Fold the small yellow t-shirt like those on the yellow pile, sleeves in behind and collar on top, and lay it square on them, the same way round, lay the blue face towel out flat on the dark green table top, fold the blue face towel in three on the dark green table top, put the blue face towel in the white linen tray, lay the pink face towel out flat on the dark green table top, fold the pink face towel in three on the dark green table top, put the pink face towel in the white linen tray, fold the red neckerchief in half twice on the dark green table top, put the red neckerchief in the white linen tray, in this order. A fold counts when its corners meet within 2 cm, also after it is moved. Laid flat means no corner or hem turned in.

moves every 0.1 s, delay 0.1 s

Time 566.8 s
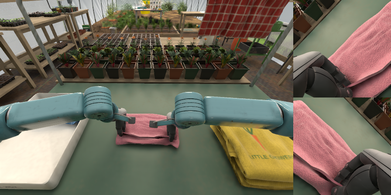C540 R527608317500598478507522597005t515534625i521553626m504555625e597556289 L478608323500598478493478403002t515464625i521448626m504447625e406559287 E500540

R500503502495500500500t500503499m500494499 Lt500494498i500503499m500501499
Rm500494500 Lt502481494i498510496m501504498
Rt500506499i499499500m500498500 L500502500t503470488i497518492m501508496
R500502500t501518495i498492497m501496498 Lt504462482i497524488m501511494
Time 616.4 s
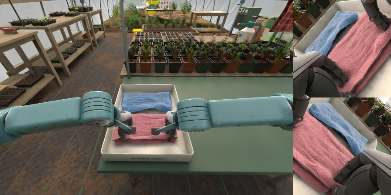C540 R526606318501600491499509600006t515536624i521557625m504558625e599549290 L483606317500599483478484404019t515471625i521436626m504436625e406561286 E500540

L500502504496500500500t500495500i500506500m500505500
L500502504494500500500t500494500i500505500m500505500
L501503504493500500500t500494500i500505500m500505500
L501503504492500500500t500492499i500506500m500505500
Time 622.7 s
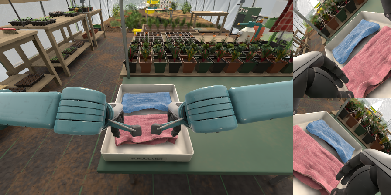C540 R525587310500600500499500600019t515530624i521564626m504564626e599539290 L481587309500600500501500400017t515470624i521438626m504438625e409550290 E500540

R505509500497500500500 L496509502t500495500m500504500e493497497
R506511500496500499500 L496512501t500498499i500503499m500501499e493499497
R505512501496500499500 L496513501499500500500t500493498i500506498m500503499
R503512501496500500500 L498513501t500499500i500501500m500501500
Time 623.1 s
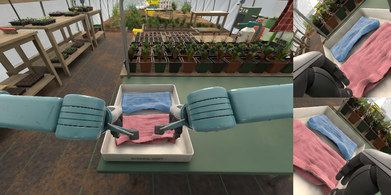C540 R527591310500600495499505600019t515530624i521564626m504564626e601541289 L479591310499600500501500400006t516464624i521444625m504442625e407549289 E500540

R502513501496500500500 L499514500t500496499i500503499m500502500
R501513501496500500500 L500514500t501493498i500504498m500503499
R500512501496500500500 L500514500t500501501i500498501m500500501
R500512500496500500500 L500514500m500499501
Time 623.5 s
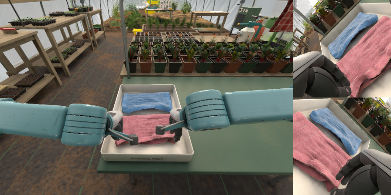C540 R528596310500599489499511599019t515530624i521564626m504564626e601544289 L479597310499600499501499400000t516459623i521448624m504445624e406552288 E500540

R500513500 L500514500
R500513501499500500500 L500514500m500499500
R500513501 L500513500
R500512501 L499511499
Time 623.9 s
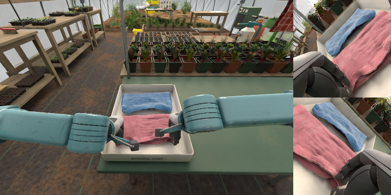C540 R528602311501599486499514599019t515530624i521564626m504564626e601547288 L479603310499600499501499400004t515463624i521444626m504443626e406556288 E500540

R500509501 L500508500
R500506501 L500506500
Li501499499
Ri500500499
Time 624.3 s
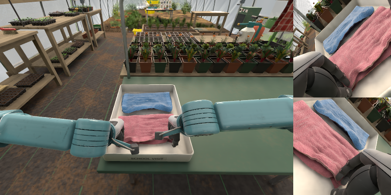C540 R528605311500599486499514599019t515530624i521564626m504564626e601549288 L479606310499600500501500400004t515463625i521444626m504443625e406558287 E500540

R500501500m500500499
hold
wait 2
R500502500 L500502500i500500501
R500504499i500501501 L500504500
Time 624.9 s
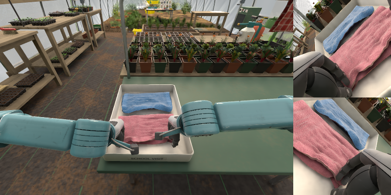C540 R528605311500599486499514599019t515530624i521563625m504564625e601549288 L479606310500600500501500400005t515463625i522443625m504443625e406558287 E500540

R500504499 L500505500
R500504499m500500501 L500504500
R500505499 L500504500i499499500
R500504499
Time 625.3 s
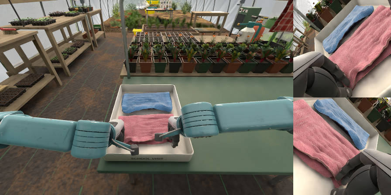C540 R528606311500599487499513599019t515530624i521563625m504564625e601550288 L479607310500600500501500400004t515463625i521444625m504444625e405559287 E500540

L500504500i500498501
R500504499 Li500498501
Lm499498501
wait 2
Li501497501m500498501
Ri500502501
hold
R500505499 Lm500497501
Rm500501500 L500504500i500496501
R500504499i500503500
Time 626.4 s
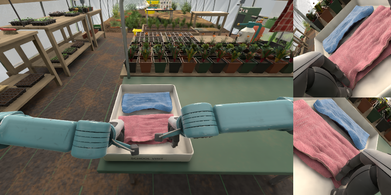C540 R528606311500599487499513599018t515530624i521563625m504564625e601550289 L479607310500600500501500400005t515463625i521444625m504443625e405559287 E500540

hold
Lm500498502
Rm500501501 Li501496501
hold
R500504499
Lm500497501
R500501499i501503501 L500501500
R500496499 L500496500
R500489499501500500500 L500488500500501499500
R500481499503500500500 L500481500
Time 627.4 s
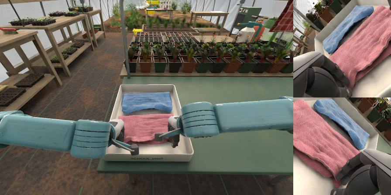C540 R528605311500599486499514599019t515530624i521565625m504564626e601550288 L479606310500600500501500400006t515463625i521442626m504442626e406558287 E500540

R499476499504500500500i500500501 L500476500i500501500m500501500
R498476499505500500500i499498500 L501475500i499503499m500502499
R497477499506500500500m500499499 L502476500
R497479499505500500500e497486502 L501478500e503484503
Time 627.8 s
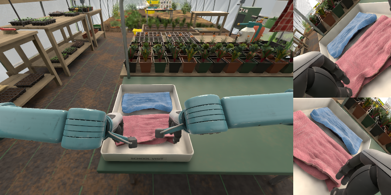C540 R527596310500600492499508600020t515530624i522566626m504565626e601546289 L479597310501600500500500400006t515463625i521441626m504442626e405554288 E500540

R497482499504500500500 L501481499
R498487499503500500500 L501486499
R498493499 L501492500
R499497500
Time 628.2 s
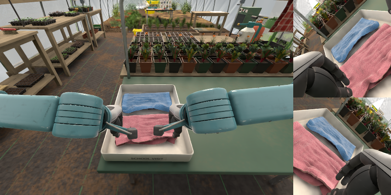C540 R526589310500600499499501600019t515530624i521564626m504563625e600541289 L479589309501600500500500400005t515463625i521443625m504443625e406549289 E500540

hold
hold
hold
R498502502499498500500t500497500i500502499m500503500 L499502500499498500500t500506500i500495500m500495500
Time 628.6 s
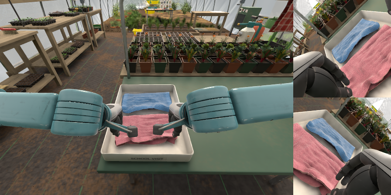C540 R526588310500600499499501600019t515530624i521564626m504563625e600541290 L479588309500600500500500400005t515463625i521443625m504443625e406548289 E500540

R495504504498496500500 L498504500498497500500t500510500i500490500m500491500
R493507506497494500500 L498507501496496501500
R492509507496493501500 L498508501495494501500m500495500e503497502
R492510508496492501500 L498509501495493501500e503494503
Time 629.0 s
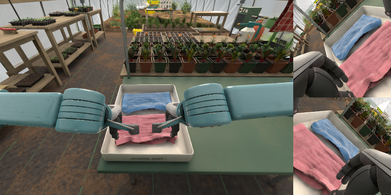C540 R524590312500600496492504600024t515527624i521566625m504566625e599541290 L479590310500600496505496400023t515472625i521434625m504434625e407549289 E500540

R492510508496492501500 L498510501496493500500e503495502
R493512508496491501500 L498512501495493500500e504498502
R494512508496491501500 L499512501495493501500e505498502
R496513507496492501500 L501512501495494501500e506498503
